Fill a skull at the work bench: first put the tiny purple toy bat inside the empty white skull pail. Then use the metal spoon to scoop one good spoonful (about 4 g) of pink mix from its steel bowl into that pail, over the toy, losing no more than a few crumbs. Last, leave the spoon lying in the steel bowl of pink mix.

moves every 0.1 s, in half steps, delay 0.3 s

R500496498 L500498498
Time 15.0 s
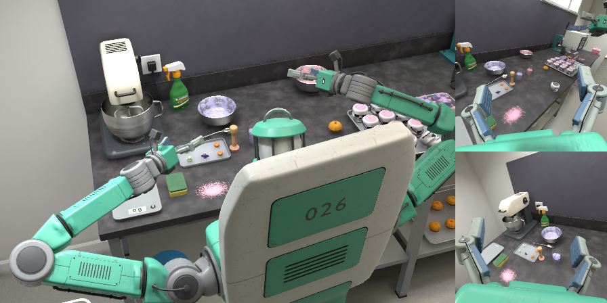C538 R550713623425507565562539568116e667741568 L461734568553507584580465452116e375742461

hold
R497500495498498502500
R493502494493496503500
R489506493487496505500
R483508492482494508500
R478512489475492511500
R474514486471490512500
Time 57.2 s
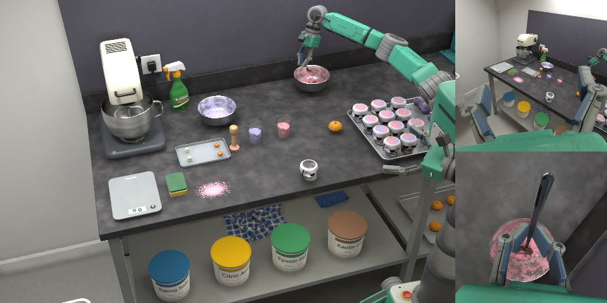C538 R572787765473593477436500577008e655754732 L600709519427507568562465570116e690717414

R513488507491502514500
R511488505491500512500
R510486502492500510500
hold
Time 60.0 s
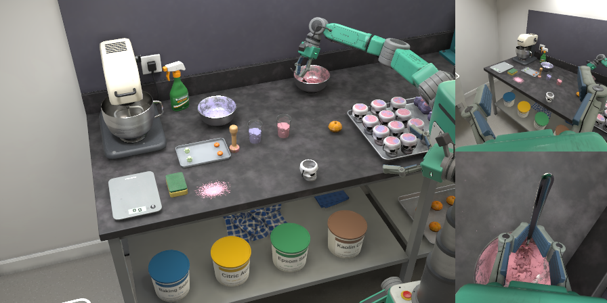C538 R569799763464588469436500577008e659759732 L600709519427507568562465570116e690717414

R513508507519500478500
R509502504519500478500
R508496502520500476500
R507488497520500476500
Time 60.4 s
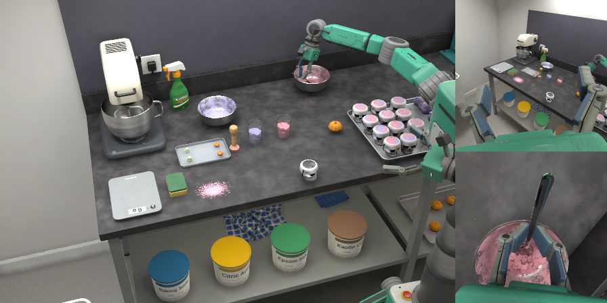C538 R572803766475594479436500577008e658757732 L600709519427507568562465570116e690717414

R505478497519500478500
R501466496519500480500
R499458496517500479500
R499452494514500483500
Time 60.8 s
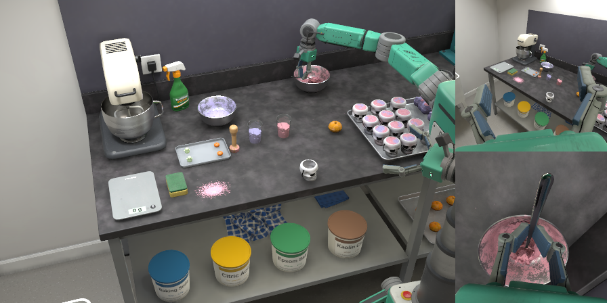C538 R573802766491599493436500577008e654752731 L600709519427507568562465570116e690717414

R499452494511500488500
R501464496506500493500
hold
hold
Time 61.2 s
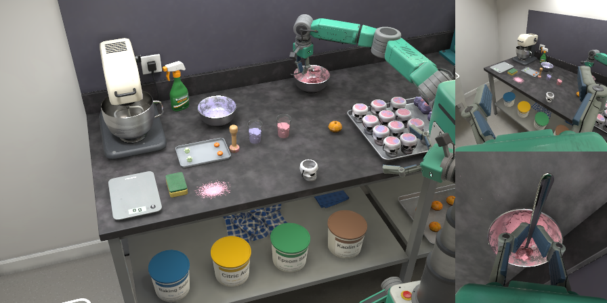C538 R572796766503600503436500577008e649746730 L600709519427507568562465570116e690717414

hold
hold
hold
hold
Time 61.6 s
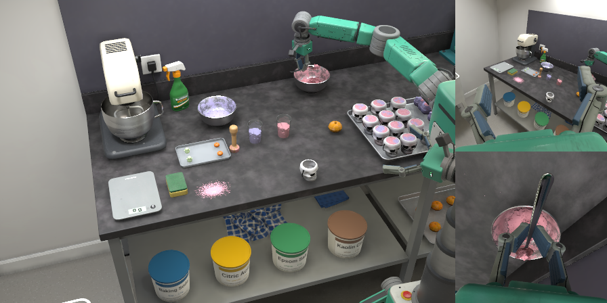C538 R572792766506600505436500577008e647744730 L600709519427507568562465570116e690717414

R501488496494500509500
R499480494488500516500
R498476491483500523500
R494478488480500524500
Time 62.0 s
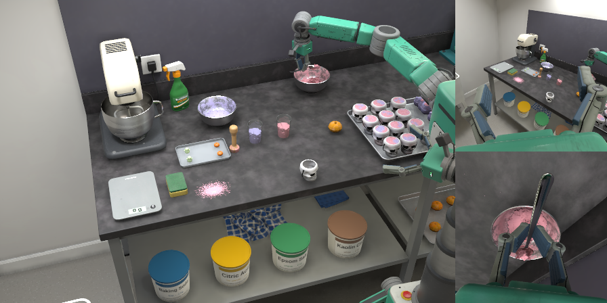C538 R572792766506600505436500577008e647744730 L600709519427507568562465570116e690717414

R494484490480502524500
R492488490480502524500
R492494488480500526500
R492500488480500526500
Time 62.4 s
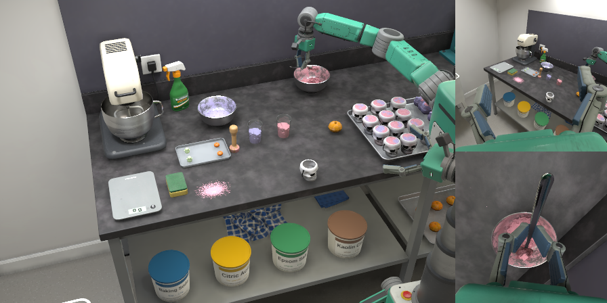C538 R570788764490599492436500577008e650748731 L600709519427507568562465570116e690717414

R492514488480500524500
R490526490481500522500
R499536496486500517500
R510540502492500510500
